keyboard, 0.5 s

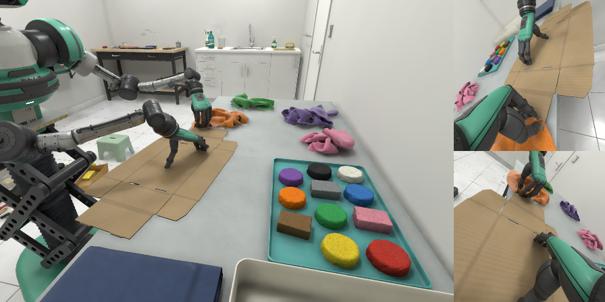R -149 406 703, 1 100 -1, 59 0 81, 96, tips 16 -28 114, 21 123 112, 4 127 111, -13 125 109, -29 119 90. L -124 386 963, 0 100 1, -41 -1 91, 10, tips 14 -23 125, 21 -47 125, 4 -49 125, -13 -50 123, -27 -49 109. Base. Camera 1228, 0 47 88, 100 0 0

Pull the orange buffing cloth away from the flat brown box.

R> thumb 0 1 1 L> x10 thumb 3 -34 -14 index -3 15 -8 middle 1 7 -5 ring 1 4 -2
